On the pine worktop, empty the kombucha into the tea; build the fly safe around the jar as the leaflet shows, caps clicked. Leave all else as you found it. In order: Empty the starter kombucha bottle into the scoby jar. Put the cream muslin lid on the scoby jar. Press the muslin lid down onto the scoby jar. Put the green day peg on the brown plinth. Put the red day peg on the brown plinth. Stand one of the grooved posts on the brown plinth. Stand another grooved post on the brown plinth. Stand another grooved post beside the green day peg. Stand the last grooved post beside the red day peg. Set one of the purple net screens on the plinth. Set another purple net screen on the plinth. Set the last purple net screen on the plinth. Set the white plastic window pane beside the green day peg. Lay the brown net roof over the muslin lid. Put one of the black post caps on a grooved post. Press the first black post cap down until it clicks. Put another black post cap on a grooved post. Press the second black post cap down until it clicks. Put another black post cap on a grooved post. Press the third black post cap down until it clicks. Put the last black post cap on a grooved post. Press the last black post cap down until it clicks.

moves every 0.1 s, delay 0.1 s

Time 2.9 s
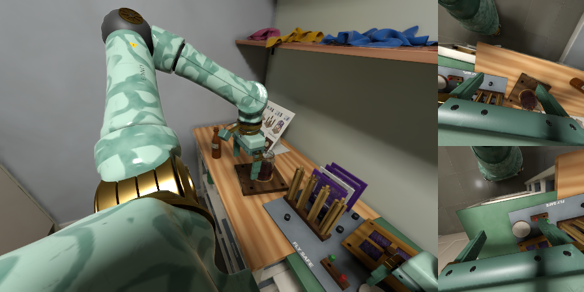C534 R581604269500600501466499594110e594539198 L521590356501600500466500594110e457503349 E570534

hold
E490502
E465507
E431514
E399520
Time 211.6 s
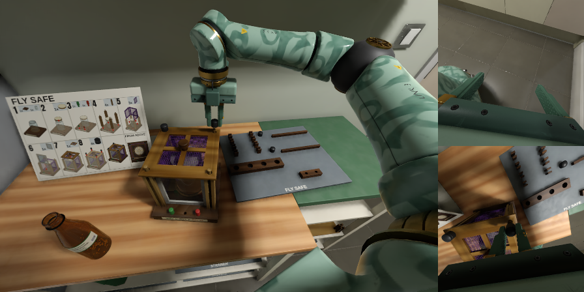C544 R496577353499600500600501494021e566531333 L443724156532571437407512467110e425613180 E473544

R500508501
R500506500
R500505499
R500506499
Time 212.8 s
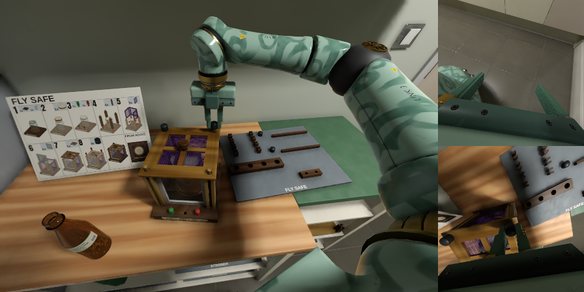C544 R496578353499600500600501494021e566531334 L443724156532571438407512467110e425613180 E473544

hold
hold
hold
R500500499
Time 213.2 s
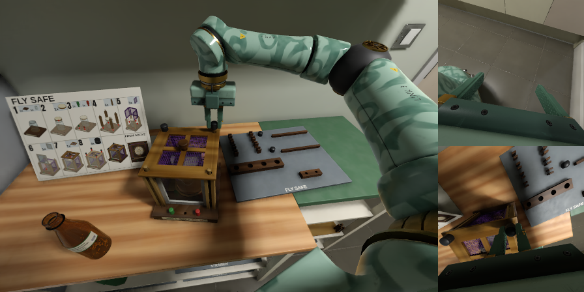C544 R496578353499600500600501494021e566531334 L443724156532571437407512467110e425613180 E473544

R500502499
R500504499
R500506499
R500505500
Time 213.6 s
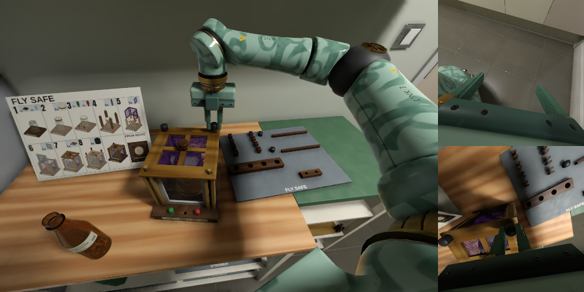C544 R496579352499600500600501494021e566532334 L443724156532571437407512467110e425613180 E473544

hold
hold
hold
R500502500
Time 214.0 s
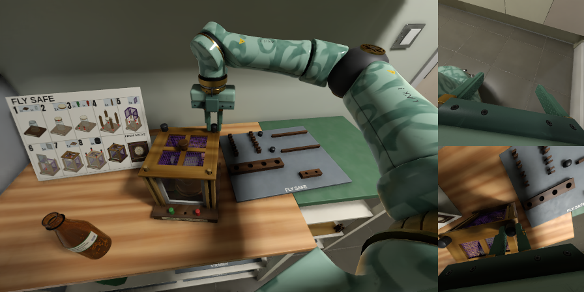C544 R496580353499600500600501494021e566532334 L443724156532571438407512467110e425613180 E473544

R500504500500500500515
R500504500
hold
hold
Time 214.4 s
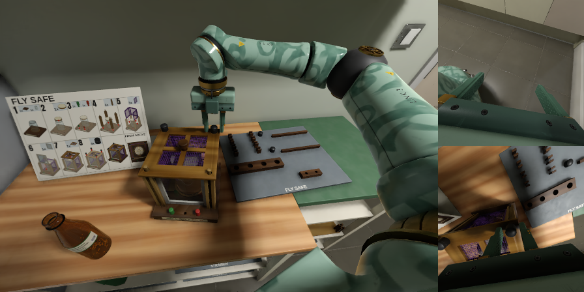C544 R496582353499600500600501494036e566533334 L443724156532571437407512467110e425613180 E473544

R501498500
R501494500
R500489500
R499486499
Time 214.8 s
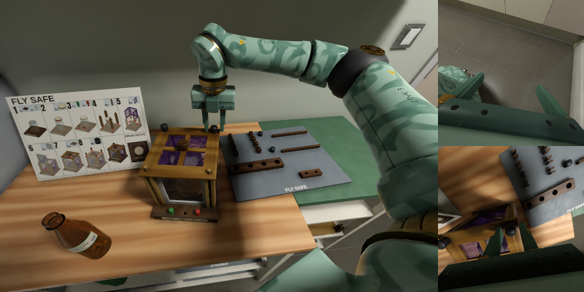C544 R496580353499600500600501494036e566533334 L443724156532571437407512467110e425613180 E473544

R499487499
R500492500
hold
hold
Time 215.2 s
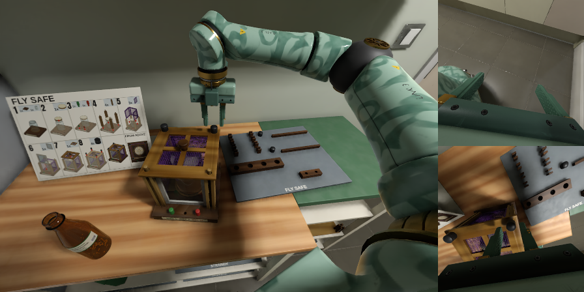C544 R496576353499600500600501494036e566530333 L443724156532571437407512467110e425613180 E473544

R500500500500500500465
hold
hold
hold
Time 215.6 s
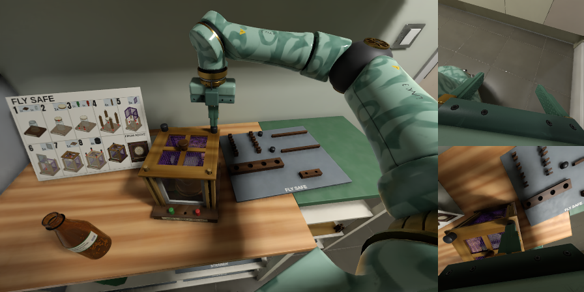C544 R496576353499600500600501494000e566530333 L443724156532571438407512467110e425613180 E473544

R500500499
R500503499
R500506500
R501508500
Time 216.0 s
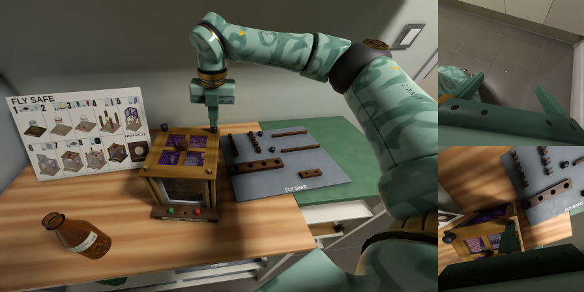C544 R496577353499600500600501494000e566531334 L443724156532571438407512467110e425613180 E473544

R501510499
R501514500
R501517500
hold
